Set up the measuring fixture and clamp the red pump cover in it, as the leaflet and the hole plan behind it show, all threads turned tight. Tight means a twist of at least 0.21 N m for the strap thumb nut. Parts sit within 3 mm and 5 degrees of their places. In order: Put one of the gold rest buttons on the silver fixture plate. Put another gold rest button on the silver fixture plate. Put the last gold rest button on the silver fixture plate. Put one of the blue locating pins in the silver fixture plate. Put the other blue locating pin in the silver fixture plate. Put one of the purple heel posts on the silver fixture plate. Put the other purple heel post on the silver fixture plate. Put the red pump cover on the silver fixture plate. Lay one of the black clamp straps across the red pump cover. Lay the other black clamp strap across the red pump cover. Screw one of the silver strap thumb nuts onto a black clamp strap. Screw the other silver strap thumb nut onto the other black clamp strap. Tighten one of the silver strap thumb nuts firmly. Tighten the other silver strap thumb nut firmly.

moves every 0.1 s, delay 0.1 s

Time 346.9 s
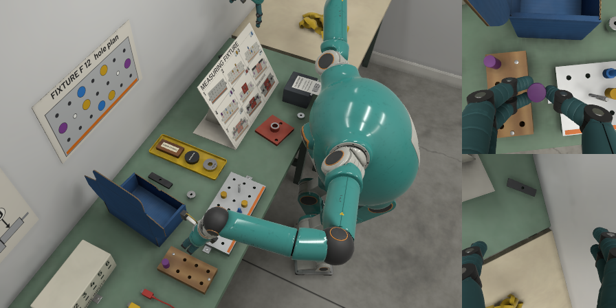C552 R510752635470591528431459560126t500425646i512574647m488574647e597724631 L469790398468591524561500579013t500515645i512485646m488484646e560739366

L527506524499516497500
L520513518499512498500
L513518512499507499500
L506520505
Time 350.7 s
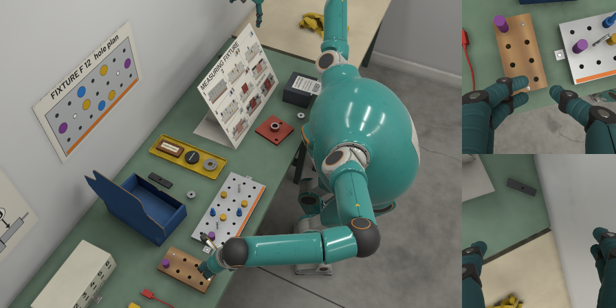C552 R510752635470591528431459560126t500425646i512574647m488574647e597725631 L481788373471591529568499574026t500522646i512479647m488479647e571731367

L467501499500496501500
L459500511500495501500
L455501519500494501500
L455504523499493501500
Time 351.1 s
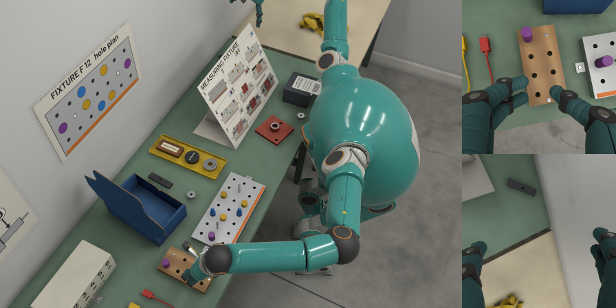C552 R510752635470591528431459560126t500425646i512574647m488574647e597725631 L468788373468591528564499577026t500522646i512479647m488479647e561739366

L458509524499494501500
L463514521500495501500e468516512
L474521514500497501500
L485526508
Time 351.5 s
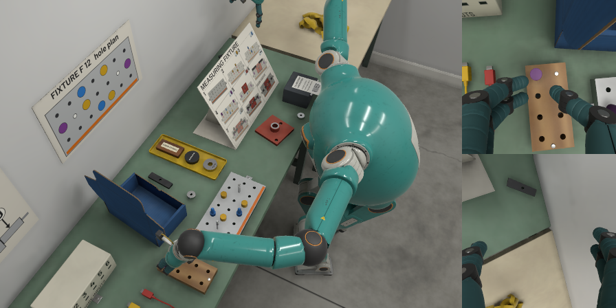C552 R510752635470591528431459560126t500425646i512574647m488574647e597724631 L448793384465590524556500583026t500522646i512479647m488479647e542750371

L494528503
L498525501
L500519500
L500512500
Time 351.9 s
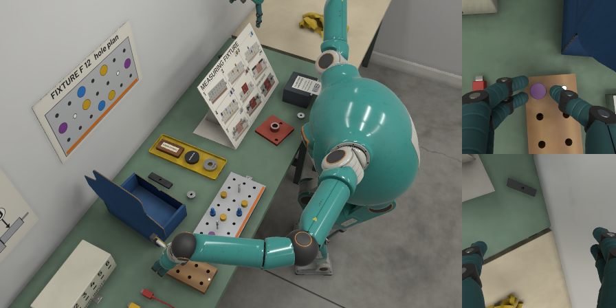C552 R510752635470591528431459560126t500425646i512574647m488574647e597725631 L445803385464590524556500583026t500522646i512479647m488479647e541753371

L501506500
hold
hold
hold
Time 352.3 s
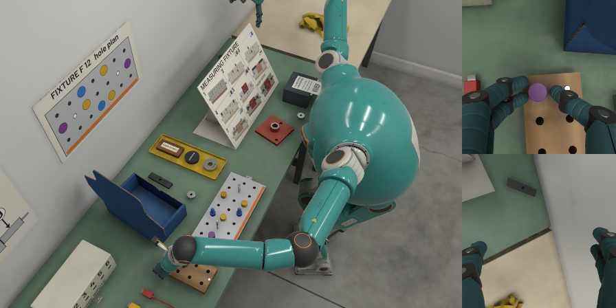C552 R510752635470591528431459560126t500425646i512574647m488574647e597724631 L446806385464590524556500583026t500522646i512479647m488479647e542754371

Lt500495500i500504500m500504500
L500499500i500505500m500505500
Lt500495500i500505500m500505500
Lt500495500i500505500m500505500
Lt500499500i500505500m500501500
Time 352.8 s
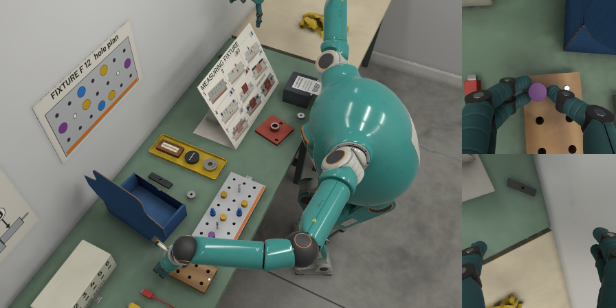C552 R510752635470591528431459560126t500425646i512574647m488574647e597724631 L446806385464590524556500583017t500518646i512483647m488483647e542754371

Lt500497499i500502499m500502499
Lt500493497i500504498m500505498
Lt500489495i500507497m500508497
L500499500t500492497i500506498m500506498
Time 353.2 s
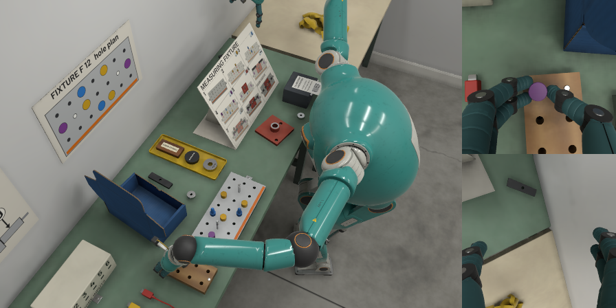C552 R510752635470591528431459560126t500425646i512574647m488574647e597725631 L446806385464590524556500583015t500516646i512485647m488484647e542754371

L500497500t500492497
L500492500
L500486500
L502478500
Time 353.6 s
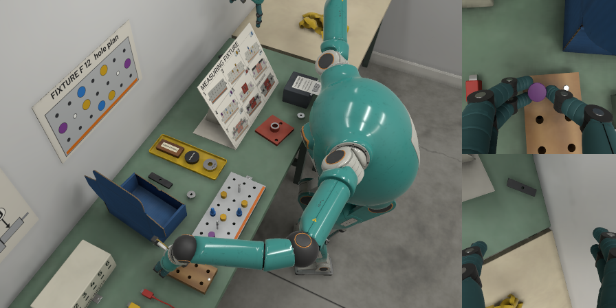C552 R510752635470591528431459560126t500425646i512574647m488574647e597725631 L445804385464590524556500583014t500516645i512485647m488484646e542753371

L506472500
L517473499500503500500t500492497i500507498m500507498
L530477497500506500500t500491496i500508497m500508497
L542484496500511499500t500489496i500509497
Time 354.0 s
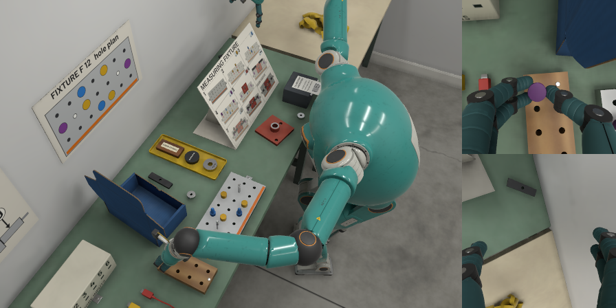C552 R510752635470591528431459560126t500425646i512574647m488574647e597724631 L449794385464590524557500582014t500516645i512485647m488485646e544749370

L549488497500515499500m500508497
L552492501499517499500
L552493508499518499500t500490496
L549495518499518499500
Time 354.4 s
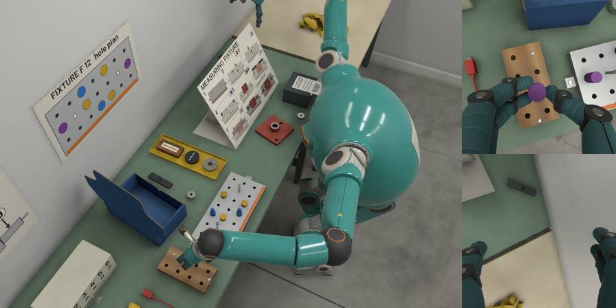C552 R510752635470591528431459560126t500425646i512574647m488574647e597725631 L472788385472591531575501567013t500515645i512485647m488485646e566734366

L545496527500518499500e530480503
L540497534500518499500
L535497539499518499500
L531497543499518498500
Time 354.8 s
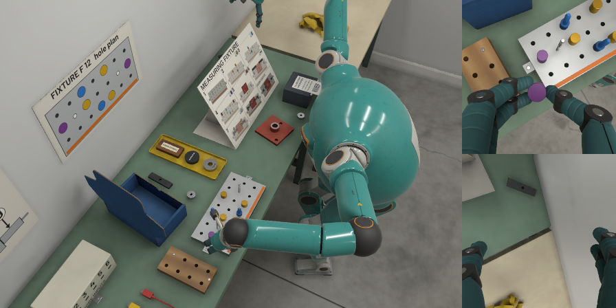C552 R510752635470591528431459560126t500425646i512574647m488574647e597725631 L489787395480591535588501547013t500515645i512485647m488485646e576728368

L528497545499519499500
L525498547499518499500
L523498548499518499500
L521499549500518499500
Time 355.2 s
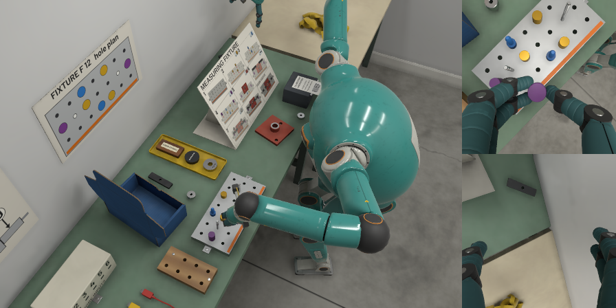C552 R510752635470591528431459560126t500425646i512574647m488574647e597725631 L502786415491592537598501522013t500515645i512485647m488485646e578726368

L519501550500517500500
L514503551499516500500
L509505552499514500500
L499509551500509500500
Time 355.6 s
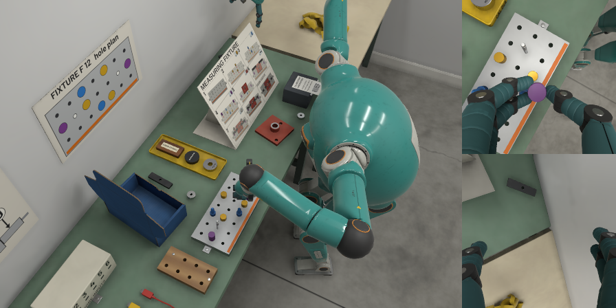C552 R510752635470591528431459560126t500425646i512574647m488574647e597725631 L511786437501593537600500496013t500515645i512485647m488485646e567732367

L491514547501505500500e440537513
L489521539e452529516
L491526528e466523515
L495525515500500500500e482515508
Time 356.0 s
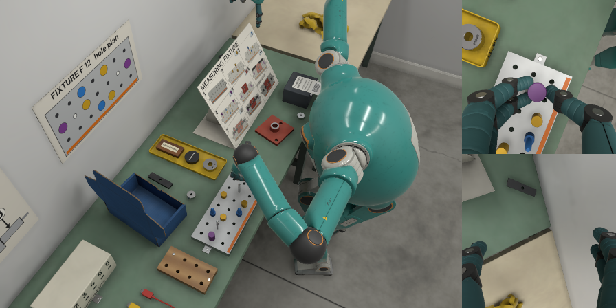C552 R510752635470591528431459560126t500425646i512574647m488574647e597725631 L508794458505593536599500486013t500515645i512485647m488485646e540750372

L498520506
L500511501
hold
hold
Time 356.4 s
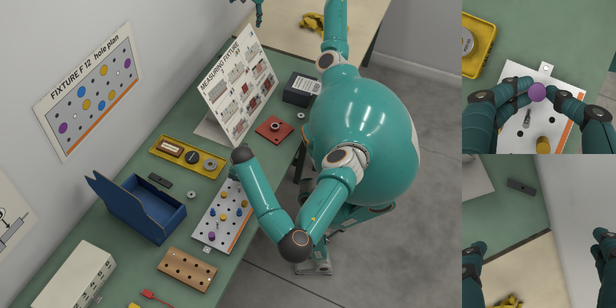C552 R510752635470591528431459560126t500425646i512574647m488574647e597724631 L507801461505593536599500486013t500515645i512485647m488485646e538753373

hold
L500500500501500499500
L501500500503500498500
L501502499
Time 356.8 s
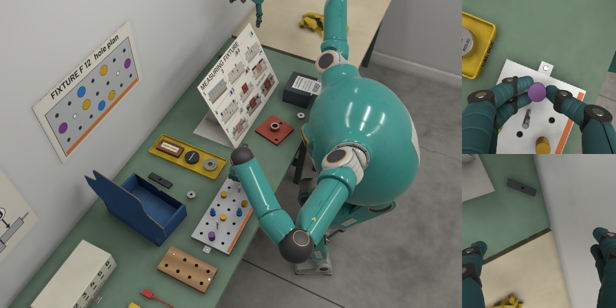C552 R510752635470591528431459560126t500425646i512574647m488574647e597724631 L508801461506592538599499486013t500515645i512485647m488485646e539753373

L501504499
L500505500
L500505501
L500507500
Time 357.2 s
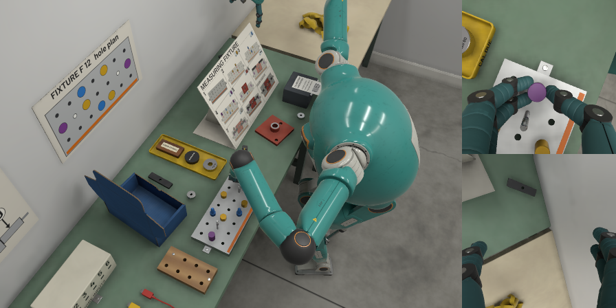C552 R510752635470591528431459560126t500425646i512574647m488574647e597724631 L508802461506592539599499486013t500515645i512485647m488485646e540753372

L500507500
L500507500
L500506500
hold
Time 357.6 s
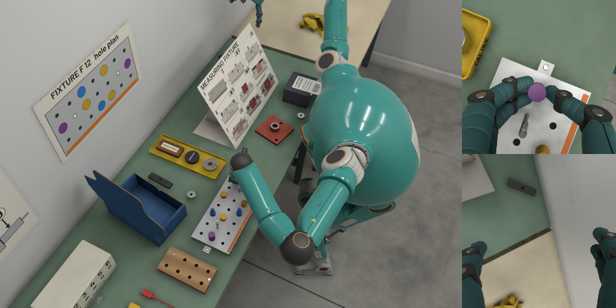C552 R510752635470591528431459560126t500425646i512574647m488574647e597724631 L508806461506592539599499486013t500515645i512485646m488485646e539754372

L500501500
hold
hold
L500500500t500495499i500504499m500504499
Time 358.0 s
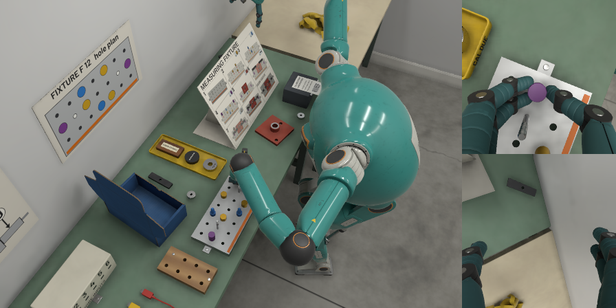C552 R510752635470591528431459560126t500425646i512574647m488574647e597724631 L508806461506592539599499486013t500515645i512485646m488485646e539754372

Lt500499500i500500501m500500501
L500499500t500501500i500498500m500498500
L500497500t500502500i500497500m500497500
L500493500t500504499i500496499m500496499
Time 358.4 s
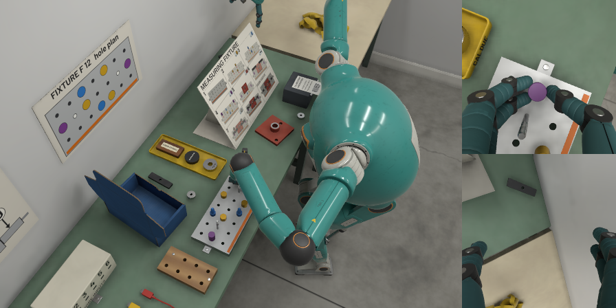C552 R510752635470591528431459560126t500425646i512574647m488574647e597724631 L508805461506592539599499486017t500517646i512483647m488483647e539754372

L500487500t500508500i500492500m500492500
L500478501t500515500i500486500m500486500
L501471503499499500500
L505470511498496500500
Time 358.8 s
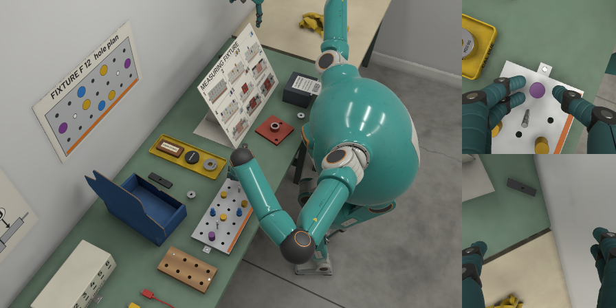C552 R510752635470591528431459560126t500425646i512574647m488574647e597724631 L508798461506592539599499486038t500528646i512473647m488473647e539752372

L510472521497493500500
L515477532495489500500
L518483540493486500500
L520489544493484500500e456487546
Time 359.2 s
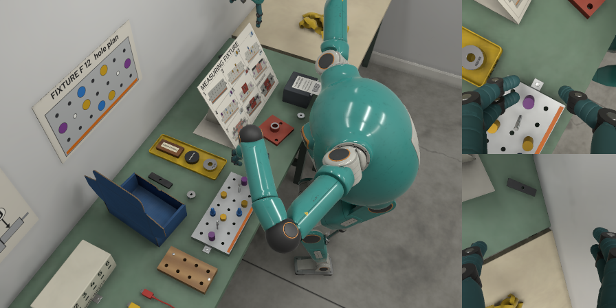C552 R510752635470591528431459560126t500425646i512574647m488574647e597724631 L513787472501594533600499499048t500533646i512468647m488468647e530750379

L520493545493483500500
L521496546495483501500
L522498548497482502500
L523500548499482502500
